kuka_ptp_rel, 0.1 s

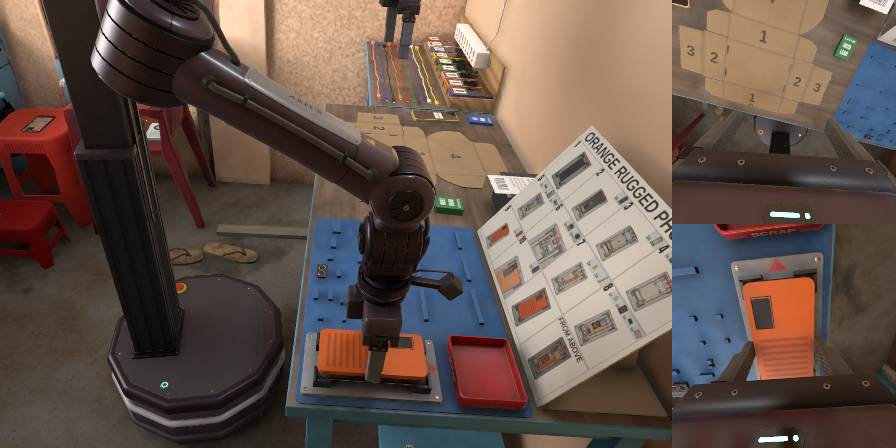R joints 39 85 -67 79 -62 1 95, 356 -577 46, 0 0 -100, -19 -98 0, 76. L joints 118 9 -111 82 -78 29 161, 512 17 314, 0 0 -100, 0 -100 0, 110. Torso joints 797. Base. Camera 199 -1003 607, 16 78 -60, 99 -16 6

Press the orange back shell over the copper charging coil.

R: PTP_REL {A1 0.04, A2 -0.10, A3 0.03, A4 -0.21, A5 -0.06, A6 0.01, A7 -0.13}
R: GRIP(66.1)
